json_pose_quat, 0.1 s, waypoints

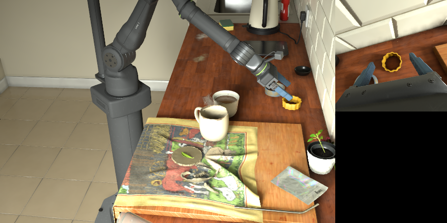R 662 356 71, 54 54 -65, 70 -71 0, 98. Camera 1564 -779 849, -71 47 -52, 58 81 -6
{"arm": {"position": [0.662, 0.356, 0.071], "rotation": [0.160, -0.839, -0.345, -0.389], "gripper": 0.098}}

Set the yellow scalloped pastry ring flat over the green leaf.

{"arm": {"position": [0.662, 0.360, 0.066], "rotation": [0.158, -0.840, -0.339, -0.392]}}
